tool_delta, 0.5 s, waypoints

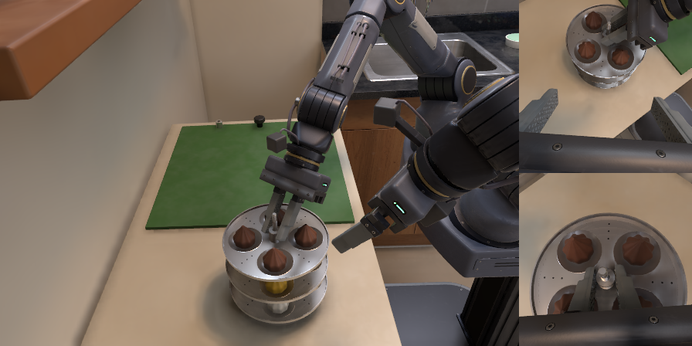R -4 492 518, -41 78 -48, -76 0 65, 21. L 121 375 411, -44 82 37, 65 0 76, 110. Base. Camera 659, -4 58 81, 100 6 0

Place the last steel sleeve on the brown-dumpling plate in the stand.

R499499492500500500512 L500500500500500500500 B500500500
